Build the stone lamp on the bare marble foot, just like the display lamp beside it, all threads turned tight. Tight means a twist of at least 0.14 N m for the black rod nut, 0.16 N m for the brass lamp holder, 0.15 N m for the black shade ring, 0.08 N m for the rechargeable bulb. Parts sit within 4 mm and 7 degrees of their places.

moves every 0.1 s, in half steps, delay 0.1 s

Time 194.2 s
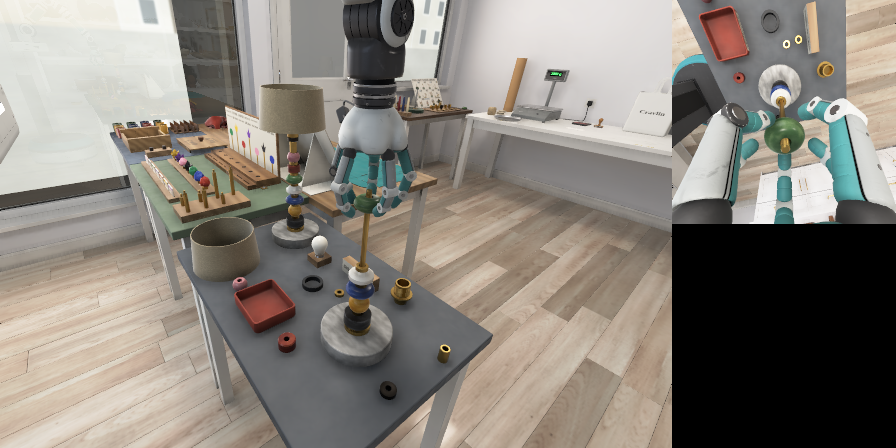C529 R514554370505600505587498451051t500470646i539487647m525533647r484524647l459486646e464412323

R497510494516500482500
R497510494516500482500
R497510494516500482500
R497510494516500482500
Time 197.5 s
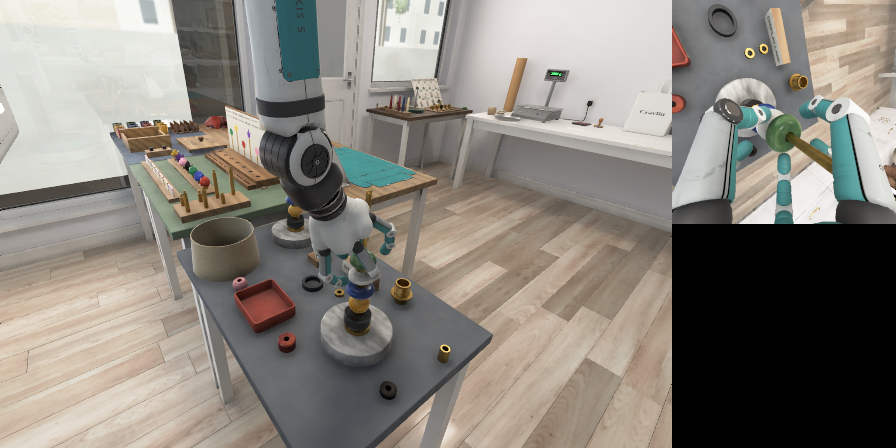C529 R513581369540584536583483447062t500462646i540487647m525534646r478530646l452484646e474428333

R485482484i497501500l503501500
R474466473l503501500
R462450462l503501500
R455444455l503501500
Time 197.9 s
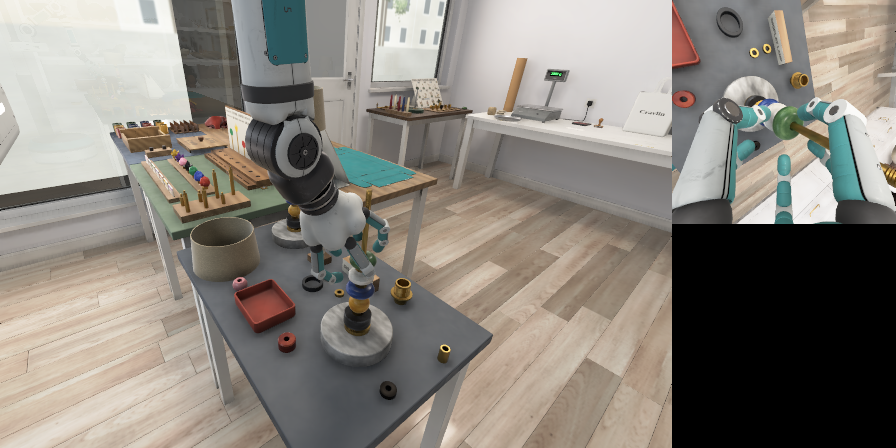C529 R509576365540584537583483447061t500462646i537488646m523531646r477531647l456485646e472424331

R460454463l503501500
R474468475l503501500
R488484486l503501500
Rl503501500
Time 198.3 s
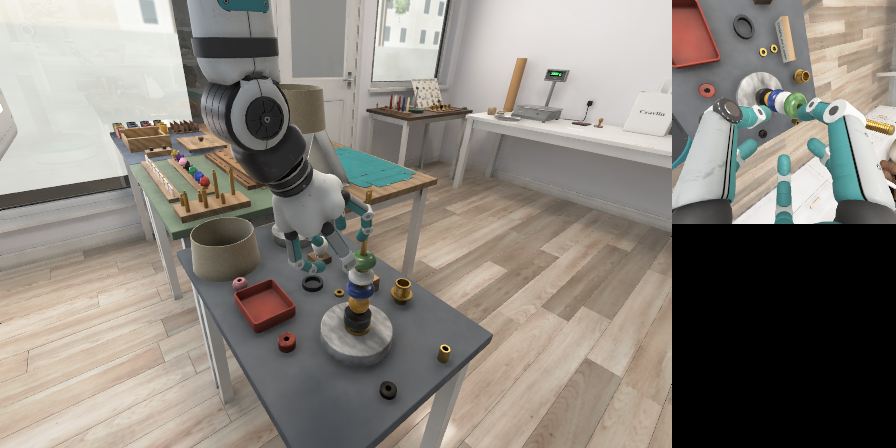C529 R501567358540584537583483447061t500462646i537488646m523531646r477531647l459487646e465415325

R500498497l503501500
Rl503501500
Rt500499500i501500500m500501500l501501501
Rt500492502i510497503m504506502r495506502l489497503
Rt500476505i536489503m514519504r486519504l465489503
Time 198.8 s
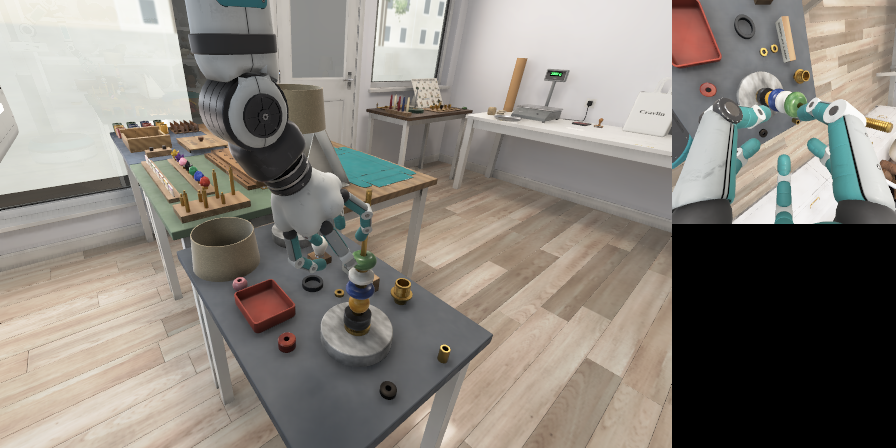C529 R501567358540584536583483447062t500461646i537488646m523531646r477531647l462488646e465414324

Rt500460503i560481492m522531503r476532503l441480492
Rt500462498i561480481m522531498r476533498l440480481
Rt500475496m517524496r483524496
Rt500485496i519494487l481494487
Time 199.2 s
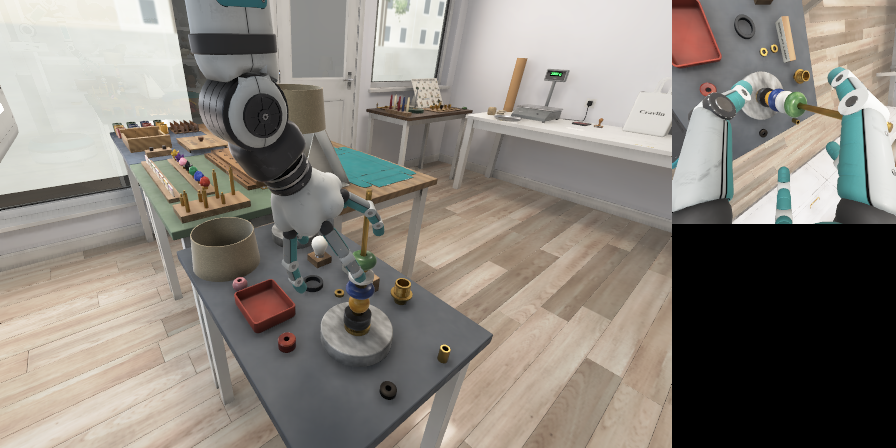C529 R501567358540584536583483447135t500423650i592470643m543560650r456561651l408470643e465414324

Rt500493498i508497493r497505498l492498493
Rl496499496
R497498500500498500500t500506500m499499499r501499499
R481492509500492500500t500511500i501500499m497496499r503496499
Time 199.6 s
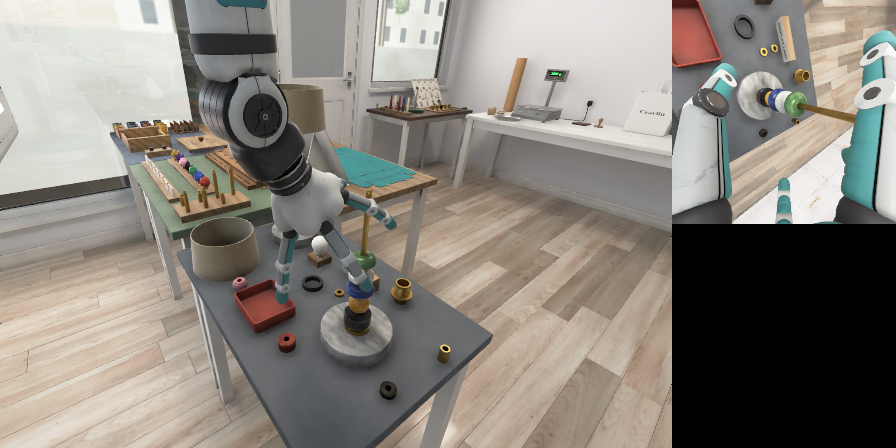C529 R501567358540584537583483448158t500409646i612463630m553573647r448573647l388464630e465414324

R463486523499486501500t500513500m495494500r504494500
R446484540494480503500t500510500m495493500r505492500
R438486557490474505500t500507500m494492500r506492500
R456494571490474505500t500505500m494491500r506491500
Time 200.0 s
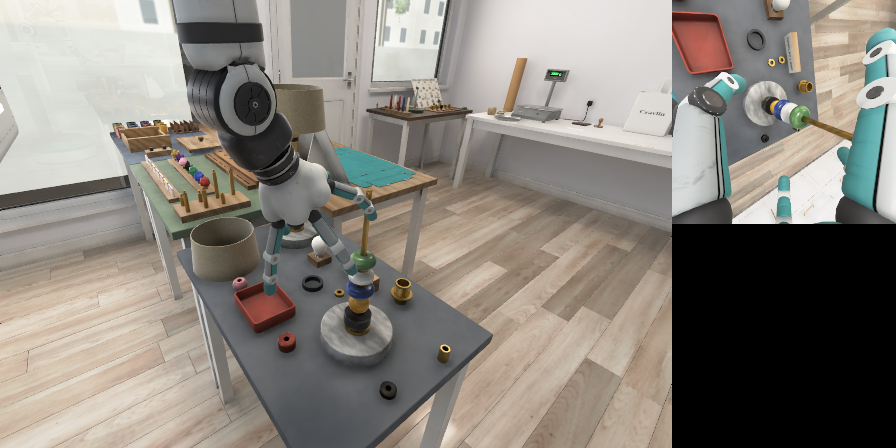C529 R492565365534586538589483459141t500424647i612463629m546565647r453564647l388464629e457411327

R483506577490478505500t500504500m494491500r506492500
R518524577490486505500t500504500m494491500r506491500
R548536578492492506500t500505500m494491500r507491500
R568542571492498506500t500506500m493491500r507491500
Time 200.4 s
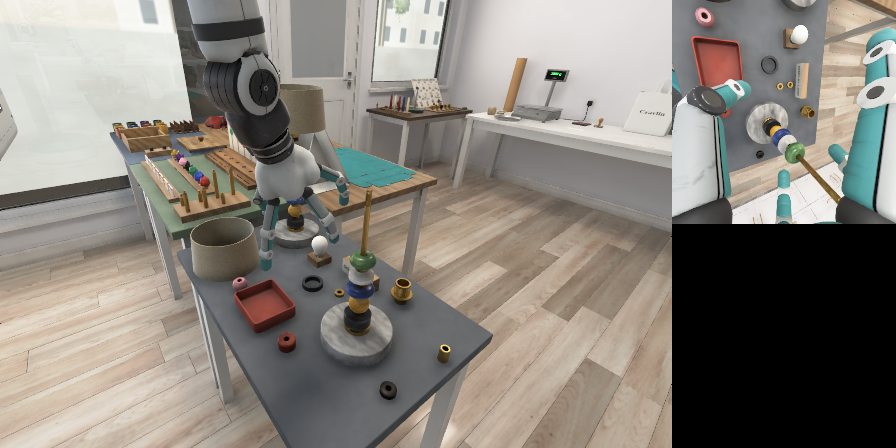C529 R490567380527589536594483472122t500430647i613463629m540555647r460555647l388464629e456414333

R577544567493502504500t500507500m493491500r507491500
R579546562494502503500t500508500m493491500r507491500
R579546562493500502500t500508500m493491500r507491500
R579546562494500503500t500508500m493490499r507490499
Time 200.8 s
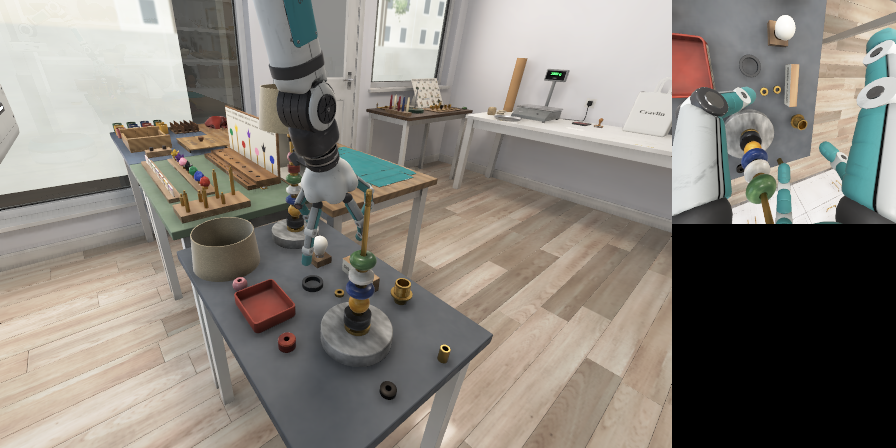C529 R506578396523592531595485473098t500438647i613463629m532544647r468544647l388464629e464428341

R580546564494500503500t500508500m493490495r507490495
R581546562493500504500t500509500m493490491r507490491
R580544561494500503500t500510500m494491488r506491488
R574540558496500502500t500511496m494492490r506492490
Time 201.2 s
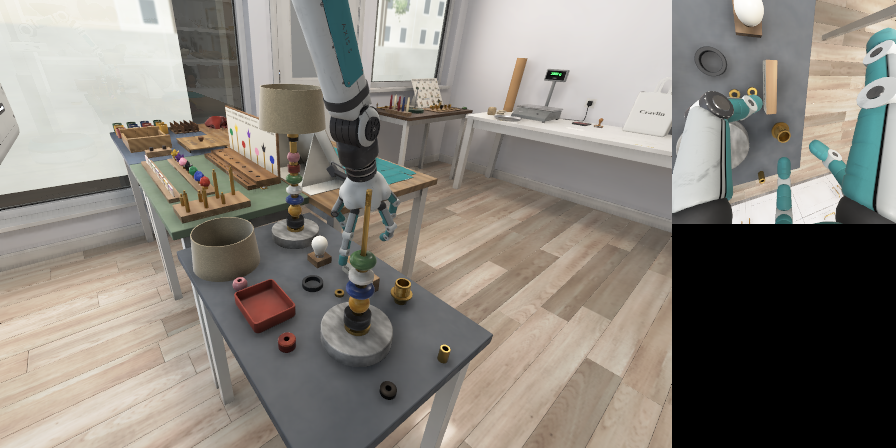C529 R523589410520595525596486474071t500448647i613463629m523532642r477532642l388464629e473447347

R566534553496500502500t500511492m494492495r506492495
R548524539496500502500t500511489m495493498r505493498
R532514524t500510490m498497500r502497500
R516504512t500510494m498497500r502497500
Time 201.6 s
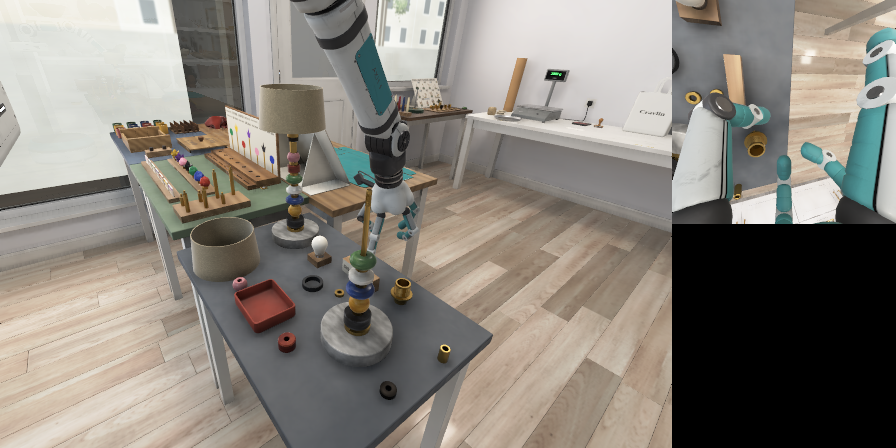C529 R538598422518596520596488475042t500465637i613463629m515521633r485521633l388464629e477470351

Rt500509497m499498500
Rt500507499
Rt500499500i498501502m497495497r503495497l500500501
R500498497t500493500i501500500m499500500r500499500
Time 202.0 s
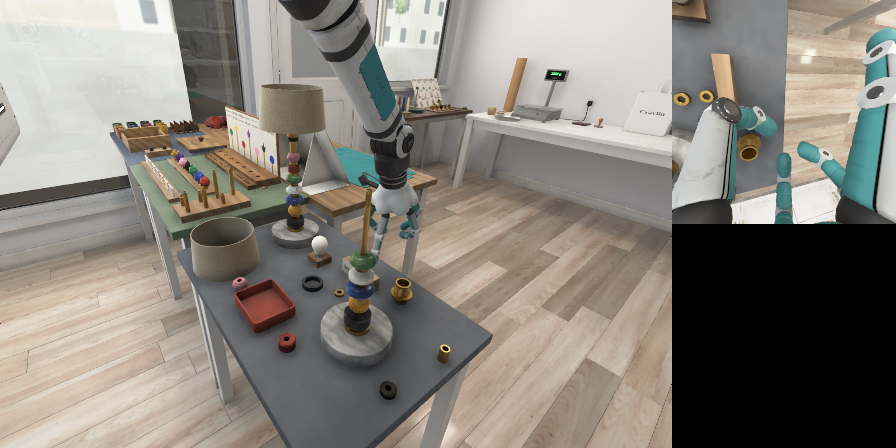C529 R539598423518596521596487475033t500475633i613463629m514519633r486519633l388464629e477471351

Rt500497499m500501500r500501500
Rt500500499r499502501
Rl511504509
Rl517505513
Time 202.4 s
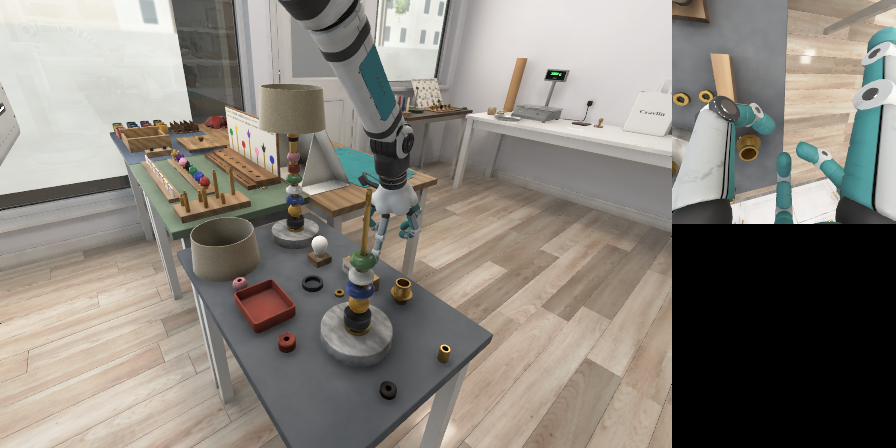C529 R539598423518596521596487475034t500471632i613463629m513519632r487519632l387464629e478471351

Rl516505512
Rl514504509
Rl509503505
hold
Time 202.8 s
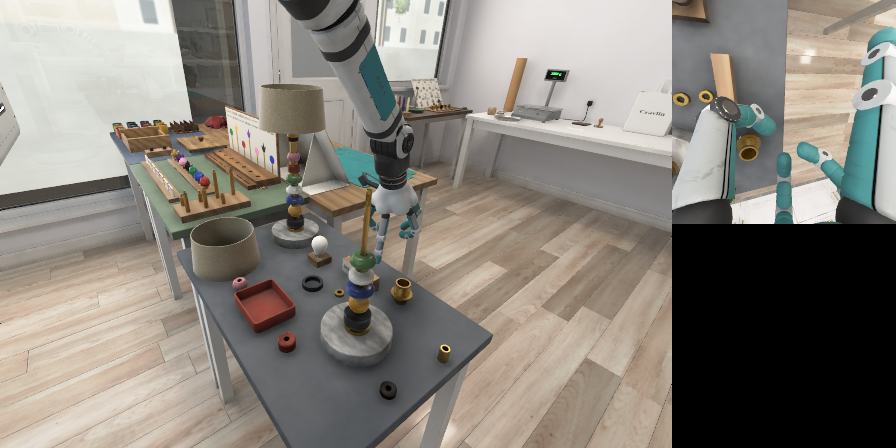C529 R539598423518596521596487475034t500472632i613463629m514519632r486519632l405469643e478471351

Rl504501501
Rl504501501
Rl504501501
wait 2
R487514499503506503500
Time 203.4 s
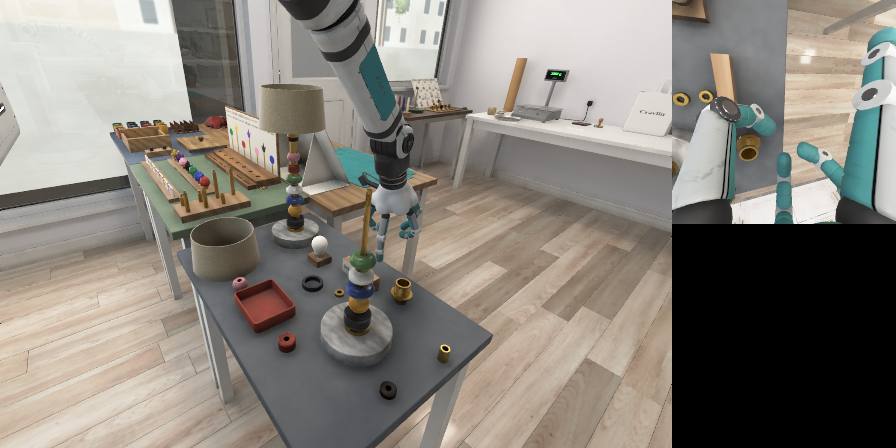C529 R539598423518596521596487475034t500472632i613463629m514519632r486519632l415472647e478471351

R473532502503516506500
R458552504504526507500
R451562506507530507500
R462564503506524505500
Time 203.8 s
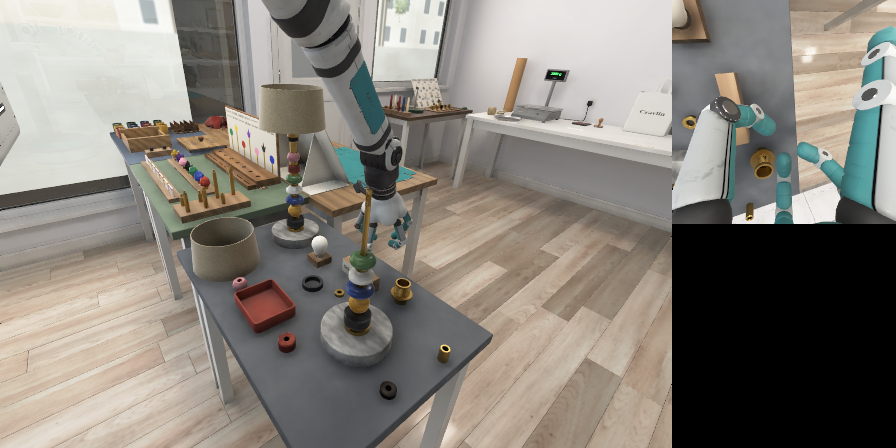C529 R532607424517596521592492461034t500472632i613463629m514519632r486519632l415472647e476475352

R479558499504512504500
R491546497503504503500
R497532497
R500522497
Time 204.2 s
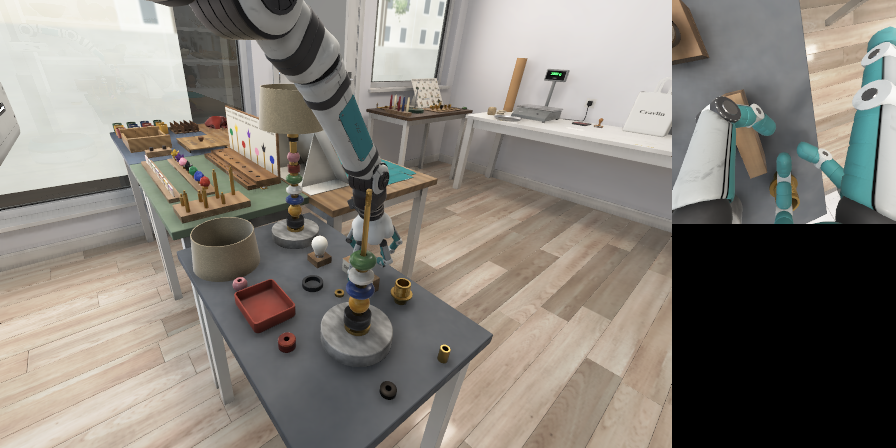C529 R528619425516596522588496453034t500472632i613463629m514519632r486519632l415472647e474485353

R500516497
R500508497
hold
Rl501501501
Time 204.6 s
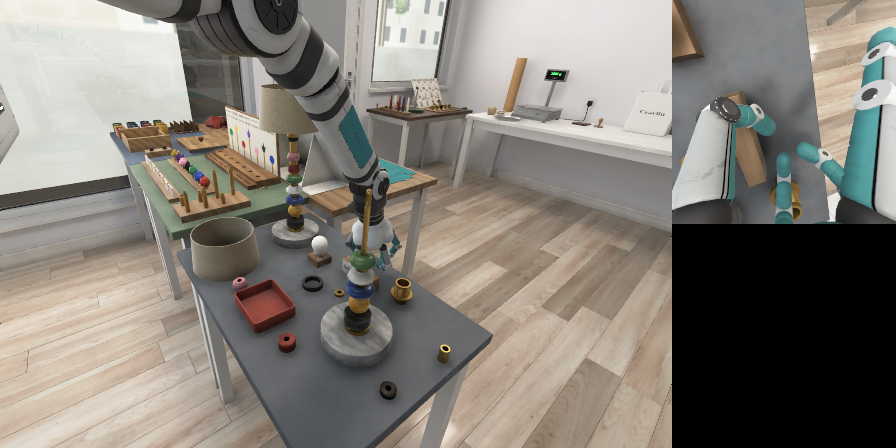C529 R528621425516596521588496453034t500472632i613463629m514519632r486519632l414472646e474490353

hold
R497504497l502502501
R486504506503498497500
R475502518503496497500
R470502524503494497500l503498501
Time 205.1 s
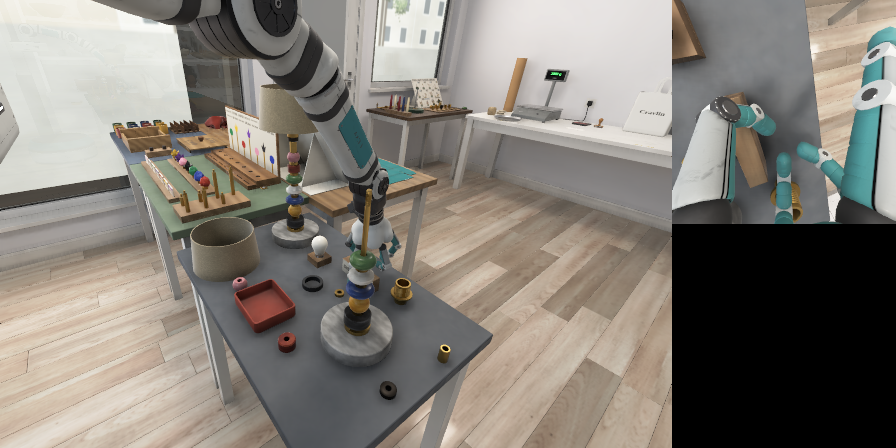C529 R527622426515596521589496454034t500472632i613463629m514519632r486519632l414475647e473490354

R468502525503494497500l504495501
R470502524503494497500l505492501
R473498524501494499500l501497500
R477494519l498501499
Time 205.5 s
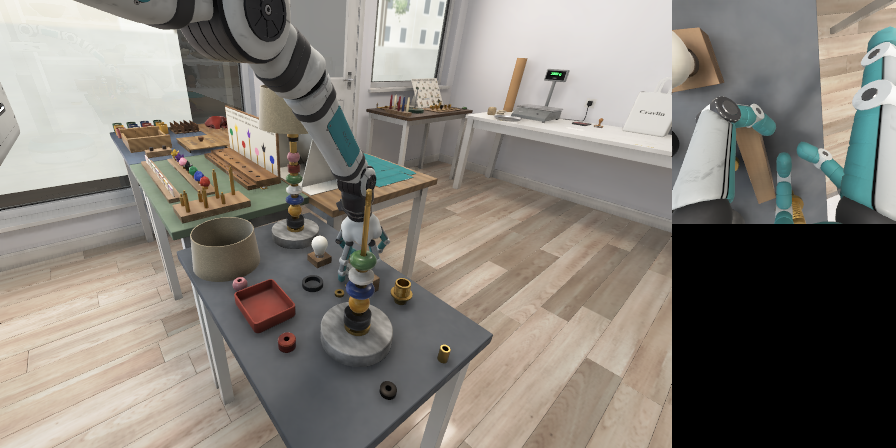C529 R521622431516596522591495458034t500472632i613463629m514519632r486519632l417470647e470491356

R482490513503496500500l497503499
R490474507
R496458502l499501500
R499452499
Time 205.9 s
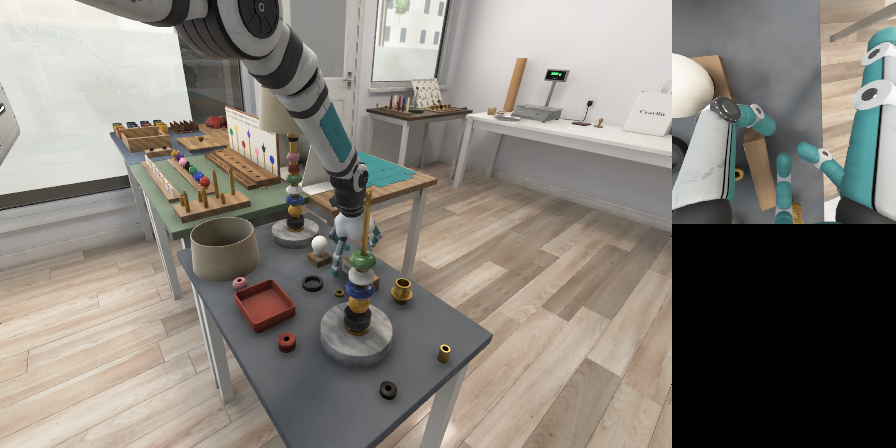C529 R517620435515596523592495461034t500472632i613463629m514519632r486519632l415471647e468489357

R500458497l500501500
R500474497
hold
hold
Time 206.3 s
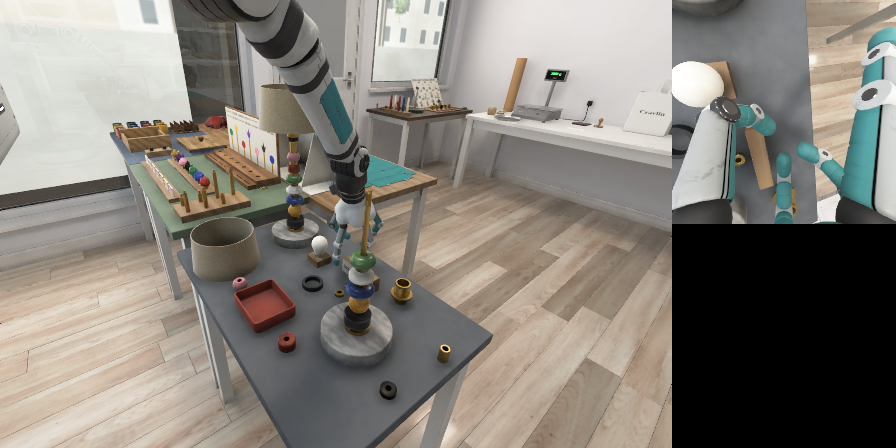C529 R517612435515596524592495461034t500472632i613463629m514519632r486519632l415472647e468481358

hold
R499500486497516506500t500502500l472491482
R499500472496534513500t500501500
R494502459495550517500t500504499i498500502m498497499r502498499l480494487
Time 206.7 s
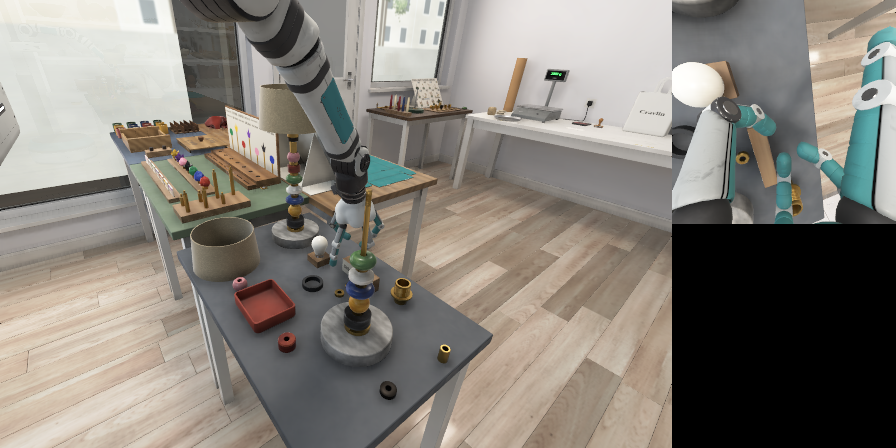C529 R517613432513597520586499450033t500473632i613463629m514519632r486519632l395466635e469480358

R490504452494564519500t500501500i499500500m501500500r499500500l493497494
R478504453489570520500t500501500m500499500r500499500l498499498
R466506457489572520500t500504498i498501501m498498498r502497498l501500501
R458506466489566517500t500501501i502499498m500501501r500501501l499500499
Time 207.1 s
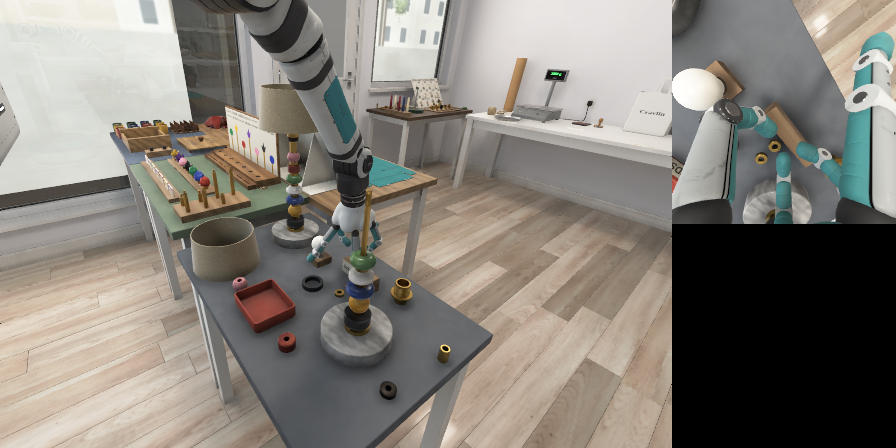C529 R512614423506599509550505414030t500475631i609465633m513518632r487517632l389464631e469478357

R455504475488558513500t500500501m500501500r500501500
R461502483489544509500t500500502i506498494m501502501r499502501
R471502490493528504500i504499496l497499497
R486500495497514503500i504499496
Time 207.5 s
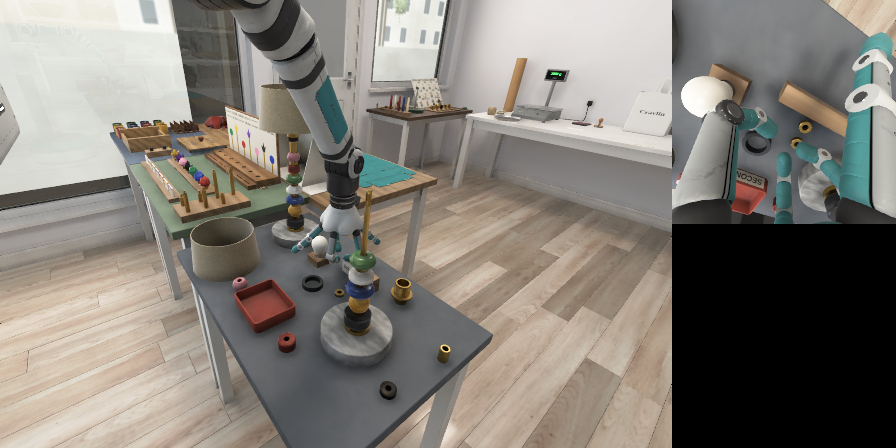C529 R505615419501600501520501402030t500476633i610464632m513519632r487518632l390464631e468478358

hold
hold
Ri506498494
Ri499500501
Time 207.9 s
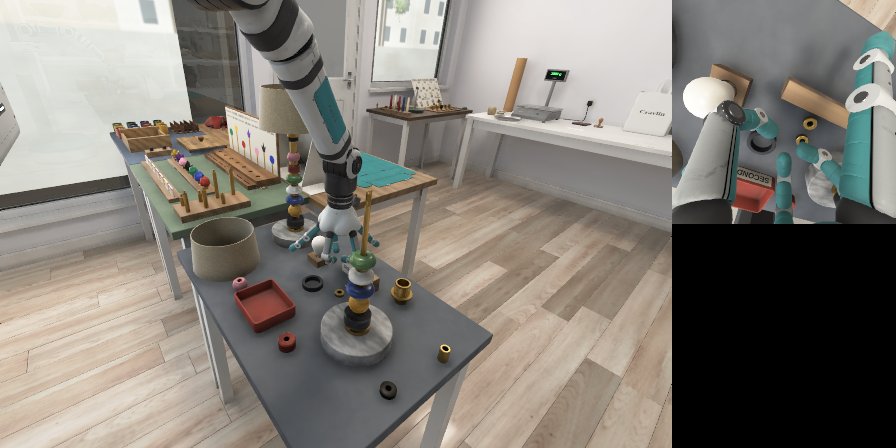C529 R504616418500600500516500401030t500477633i612464630m513519632r487519632l388464630e467478359

Ri486505511
Ri484505513
Ri486505510
Ri491503506
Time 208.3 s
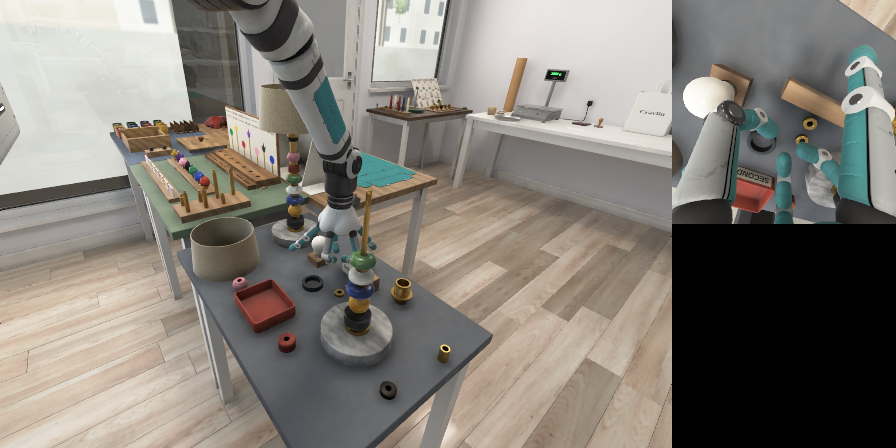C529 R504616419500600500517500401030t500477633i600467640m513519632r487519632l388464630e467478359

hold
Ri495502502
Ri497501501
Ri497501501
Ri495502502
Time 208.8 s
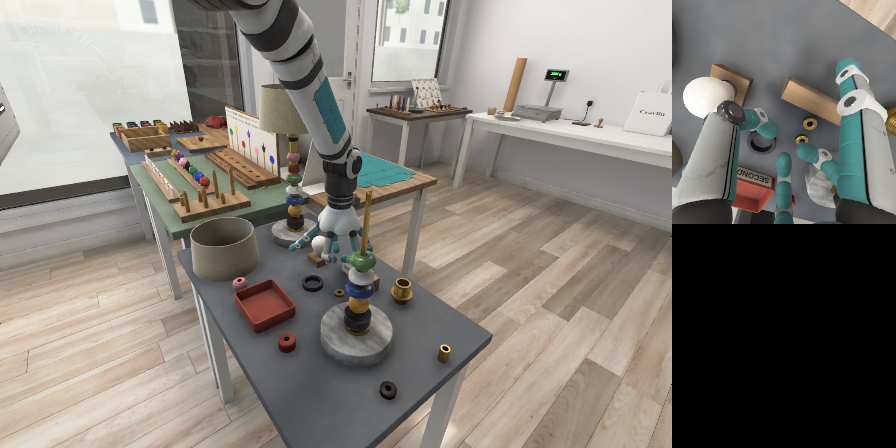C529 R504616419500600500517500401030t500477633i591471645m513519632r487519632l388464630e467478359

hold
Ri496501501
hold
hold
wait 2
